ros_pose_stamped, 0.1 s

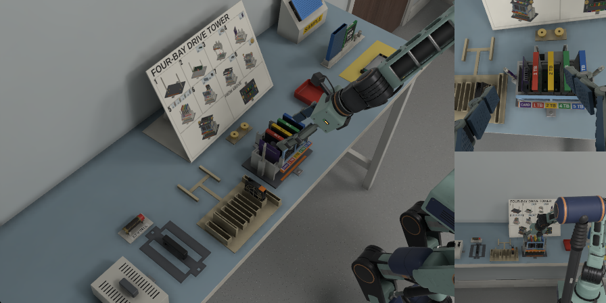R 441 334 174, 54 22 -81, 37 -93 0, 99. Base. Camera -116 1136 1212, 45 -46 -76, -68 -73 4
pose: {position: {x: 0.4410, y: 0.3342, z: 0.1736}, orientation: {x: -0.935, y: -0.178, z: -0.300, w: 0.058}}
gripper: {position: 0.0994}
base: {forward: 0.0000, left: 0.0000, turn_left: 0.000}

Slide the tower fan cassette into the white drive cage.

pose: {position: {x: 0.4386, y: 0.3589, z: 0.1733}, orientation: {x: -0.907, y: -0.289, z: -0.291, w: 0.094}}
gripper: {position: 0.0756}
base: {forward: 0.0000, left: 0.0001, turn_left: 0.000}
